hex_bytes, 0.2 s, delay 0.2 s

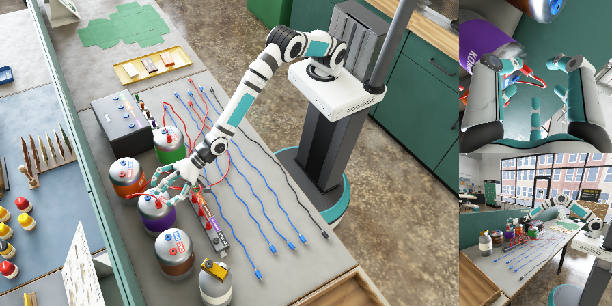R -232 1055 677, -72 45 -52, -58 -81 10, 77, tips 0 -47 147, 43 -14 147, 27 37 147, -27 38 146, -44 -15 147. Base. Camera 1285, 0 78 63, 100 0 0

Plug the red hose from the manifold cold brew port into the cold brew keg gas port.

7A176A5E68198097DB87A800800800800800800800800800800800800800800800800800800
